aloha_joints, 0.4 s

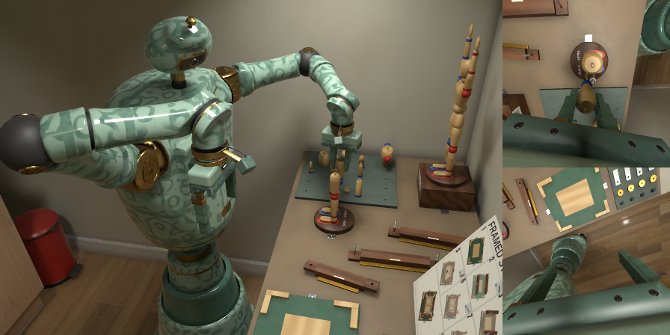R joints 6 127 26 131 164 -99 77, 299 -288 407, 0 0 -100, -1 -100 0, 110. L joints 99 55 -98 115 -122 101 111, 431 251 200, 0 0 -100, -99 12 0, 30. Torso joints 355. Base. Camera 665 -896 953, -36 76 -54, 92 38 -7
[1.725, 0.968, -1.718, 2.004, -2.136, 1.757, 1.938, 0.27, 0.107, 2.220, 0.446, 2.281, 2.862, -1.727, 1.346, 1.00, 0.355, 0.000, 0.000, 0.000]

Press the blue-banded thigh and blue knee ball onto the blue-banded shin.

[1.706, 0.967, -1.714, 2.039, -2.155, 1.739, 1.986, 0.00, 0.108, 2.220, 0.446, 2.282, 2.862, -1.727, 1.346, 1.00, 0.355, 0.000, 0.000, 0.000]
